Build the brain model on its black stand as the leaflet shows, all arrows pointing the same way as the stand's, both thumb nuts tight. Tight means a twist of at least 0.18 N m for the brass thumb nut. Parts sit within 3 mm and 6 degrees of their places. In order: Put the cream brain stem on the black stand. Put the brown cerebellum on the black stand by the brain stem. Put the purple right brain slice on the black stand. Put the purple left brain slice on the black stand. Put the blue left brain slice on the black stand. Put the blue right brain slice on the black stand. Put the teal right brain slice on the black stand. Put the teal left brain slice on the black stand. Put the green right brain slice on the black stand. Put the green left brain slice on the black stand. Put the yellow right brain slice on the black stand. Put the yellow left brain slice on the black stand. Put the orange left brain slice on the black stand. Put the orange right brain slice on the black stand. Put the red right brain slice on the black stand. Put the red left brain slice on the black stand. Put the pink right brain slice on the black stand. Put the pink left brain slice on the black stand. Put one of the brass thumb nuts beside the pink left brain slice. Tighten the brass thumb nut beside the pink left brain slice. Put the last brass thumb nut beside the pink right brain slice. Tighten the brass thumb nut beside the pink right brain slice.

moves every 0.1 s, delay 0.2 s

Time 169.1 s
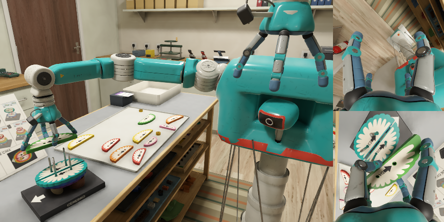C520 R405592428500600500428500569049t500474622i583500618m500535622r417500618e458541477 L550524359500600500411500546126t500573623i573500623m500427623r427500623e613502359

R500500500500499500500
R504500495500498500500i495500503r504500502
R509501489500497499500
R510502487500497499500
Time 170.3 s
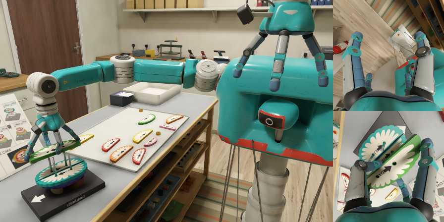C520 R410597422500600500424500565049t500474622i583500618m500535622r417500618e458542476 L550524359500600500411500546126t500573623i573500623m500427623r427500623e613502359

hold
R498503501
R498506501i497500502r505500503
R499508501
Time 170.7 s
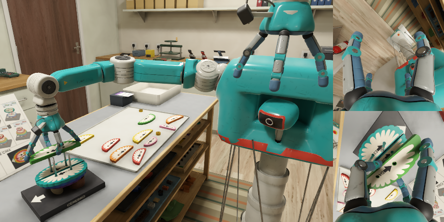C520 R410598422500600500424500565049t500474622i583500619m500535622r417500618e458543476 L550524359500600500411500546126t500573623i573500623m500427623r427500623e613502359

R499507501
R499504501i498500501m500452467r504500502
hold
hold
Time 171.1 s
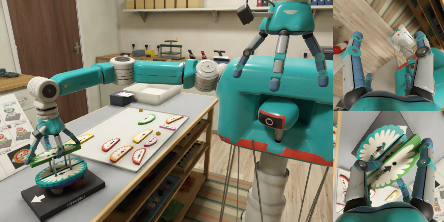C520 R410601422500600500424500565049t500474622i583500619m500535622r417500618e458544476 L550524359500600500411500546126t500573623i573500623m500427623r427500623e613502359

R499507501
R499515501i497500502r505500503
R499521501
R498522501
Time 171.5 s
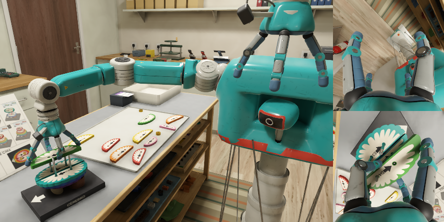C520 R410603422500600500424500565049t500473622i583500618m500535622r417500618e458544476 L551524359500600500411500546126t500573623i573500623m500427623r427500623e613502359

R498518501i498500501
R499513501t500524488i499500500m500460479r503500502
R499507501t500509497m500484496r501500501
Rt500499500i500500501m500501500r501500500
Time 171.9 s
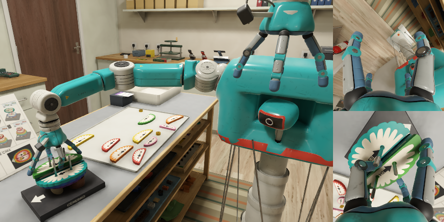C520 R410611422500600500424500566049t500473622i583500618m500535622r417500618e458548475 L550524359500600500411500546126t500573623i573500623m500427623r427500623e613502359

R499500500t500498500i501500500m500502500r500500499
R499500500t500498500m500503500r499500499
Rt500497500i499500501m500503500r500500501
Rt500491500i505500497m500505500r494500496
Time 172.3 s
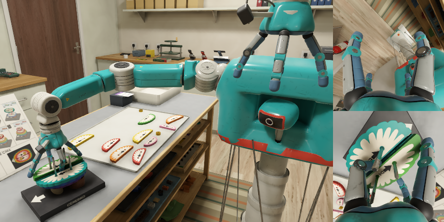C520 R410612422500600500424500566054t500470622i585500618m500538623r417500618e458549475 L550524359500600500411500546126t500573623i573500623m500427623r427500623e613502359

Ri507500494m500503500r492500494
Ri507500495m500500501r492500494
Rt500497501r492500494
Ri505500496r494500495
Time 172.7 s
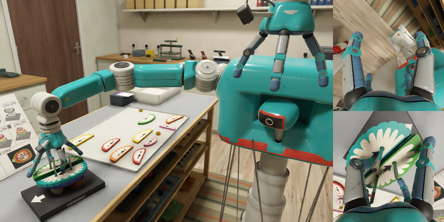C520 R410612422500600500424500565066t500462623i587500616m500541623r411500614e458549475 L550524359500600500411500546126t500573623i573500623m500427623r427500623e613502359

hold
Ri503500497m500499500
Ri503500497
hold
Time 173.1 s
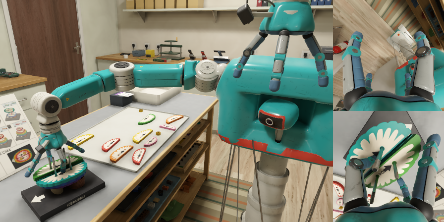C520 R410612422500600500424500565066t500461623i591500613m500540623r405500609e458549475 L550524359500600500411500546126t500573623i573500623m500427623r427500623e613502359

R499498501i503500497
R499488501
R499475500
R498464500
